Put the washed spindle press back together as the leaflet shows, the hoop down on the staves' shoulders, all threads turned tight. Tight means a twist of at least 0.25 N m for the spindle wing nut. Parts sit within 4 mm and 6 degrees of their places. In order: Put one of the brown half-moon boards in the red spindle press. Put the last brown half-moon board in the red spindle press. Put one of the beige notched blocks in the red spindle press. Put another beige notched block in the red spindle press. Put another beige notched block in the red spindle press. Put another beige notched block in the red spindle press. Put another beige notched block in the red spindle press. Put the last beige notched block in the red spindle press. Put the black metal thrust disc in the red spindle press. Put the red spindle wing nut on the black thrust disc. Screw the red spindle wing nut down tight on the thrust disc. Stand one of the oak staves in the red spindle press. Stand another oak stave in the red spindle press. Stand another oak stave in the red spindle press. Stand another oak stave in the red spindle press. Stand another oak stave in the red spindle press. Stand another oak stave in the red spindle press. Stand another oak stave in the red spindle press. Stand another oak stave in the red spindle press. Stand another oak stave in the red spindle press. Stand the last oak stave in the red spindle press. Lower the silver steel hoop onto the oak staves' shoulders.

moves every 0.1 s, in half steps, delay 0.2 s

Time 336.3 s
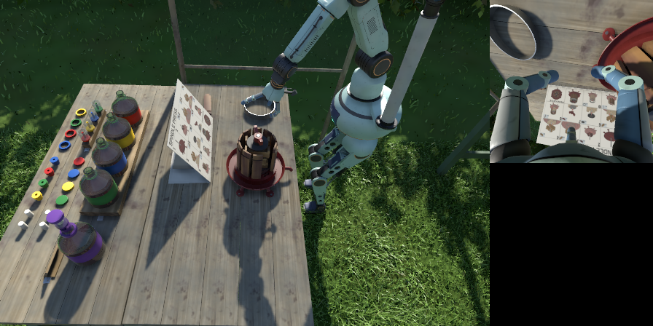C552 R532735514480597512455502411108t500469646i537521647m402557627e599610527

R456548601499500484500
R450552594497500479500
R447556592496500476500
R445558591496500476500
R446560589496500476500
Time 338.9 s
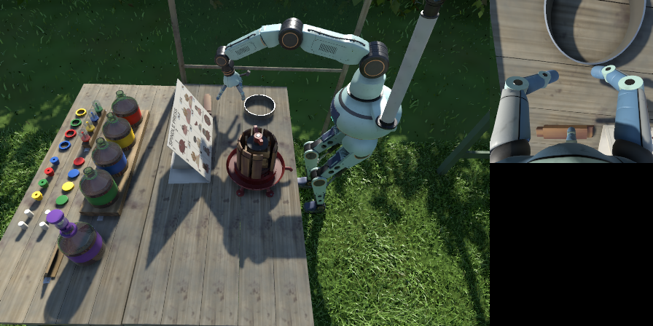C552 R500770578530595503461515409108t500469646i537521647m402557627e557672559

R494506499 B550500499
B545499500
B533499500
B516500500
hold
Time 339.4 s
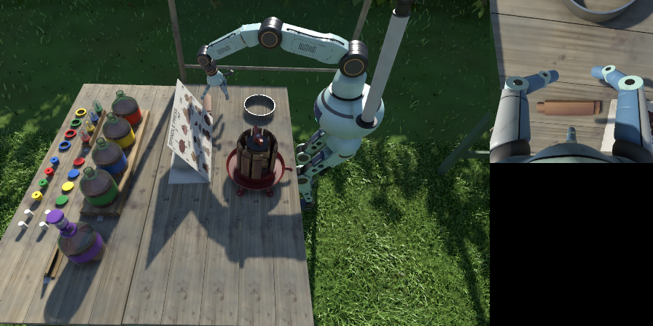C552 R477771579530595503461515409108t500469646i537521647m402557627e534672560

hold
hold
hold
hold
hold
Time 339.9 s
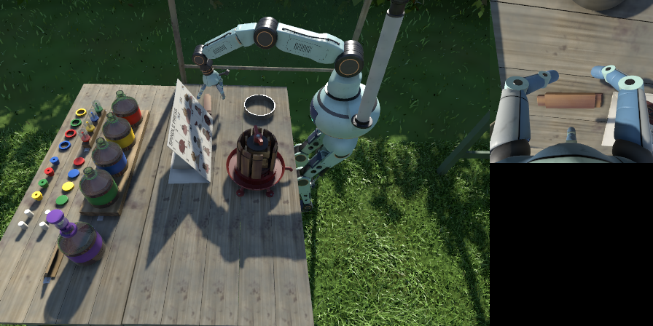C552 R474770579530595503461515409108t500469646i537521647m402557627e531672560

hold
R504506500
R506512501
R513520502
R516526503500502500500
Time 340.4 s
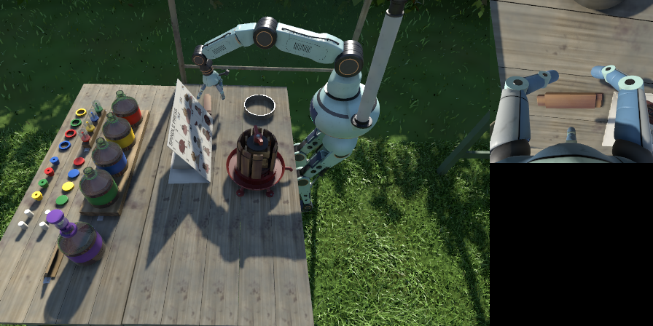C552 R474771579530595503461515409108t500469646i537521647m402557627e531672560

R513522502
R508514502
R504506500
hold
hold
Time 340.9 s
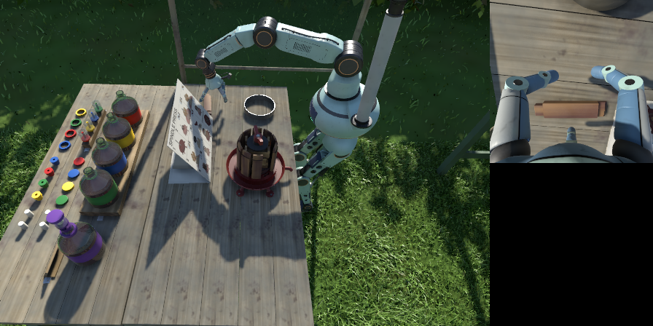C552 R477777580530595503460515410108t500469646i537521647m402557627e531672561

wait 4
R502502501
hold
R502500501
hold
hold
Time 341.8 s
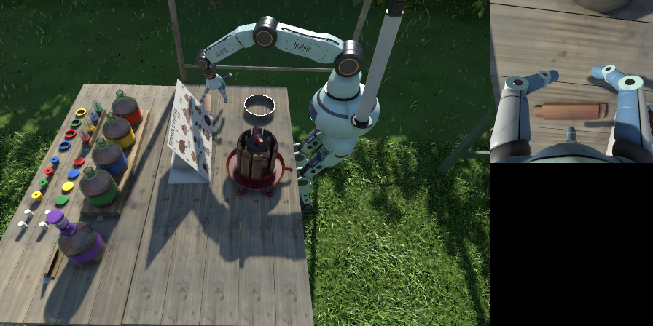C552 R477777580530595503460515410108t500469646i537521647m402557627e531672561

R498508499
R499518497
R501526498
R504524500
R516516499
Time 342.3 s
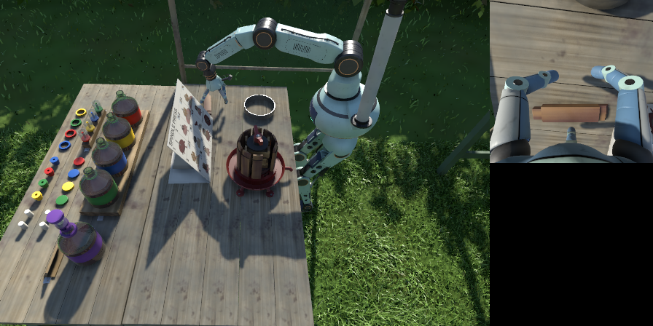C552 R477780579530595503460515410108t500469646i537521647m402557627e530674561

R531506500
R544500501
R553500501
R555500500
R549496499
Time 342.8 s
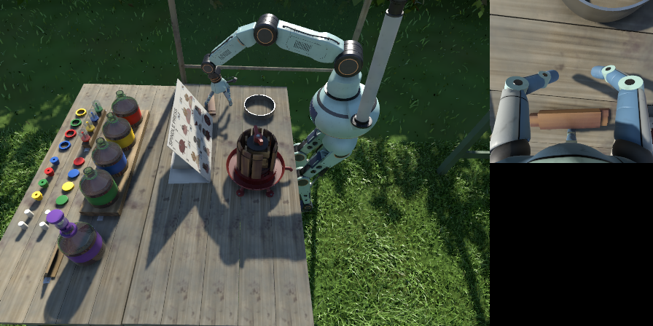C552 R485782580530595503460515410109t500469646i537521647m402557626e531669561

R531488500m500499500
R513482500
R500478500m501499501
R496478500
R496488500m500501500
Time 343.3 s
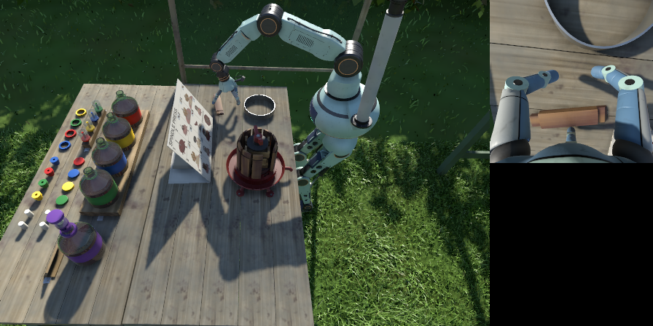C552 R494780580530595503460515410108t500469646i537521647m402556627e534659562

hold
hold
R500500500
R500500500498498499500m500500499
R500498496497490501500
R498498490495480502500m500500499
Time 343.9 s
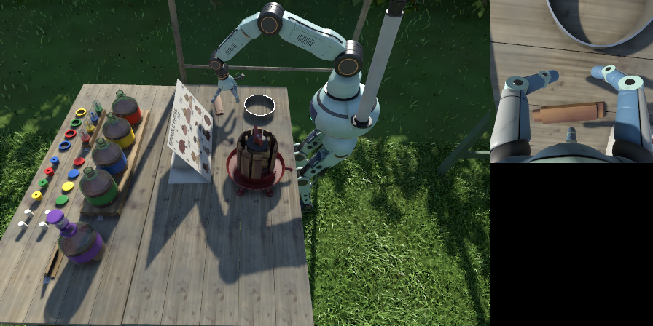C552 R493778580530595503460515410109t500469646i537521647m402557627e535658562

R497496483488464506500m499500499
R495496478485448508500
R490494471484434510500
R485496466484424510500m498501498
R473498465483420512500
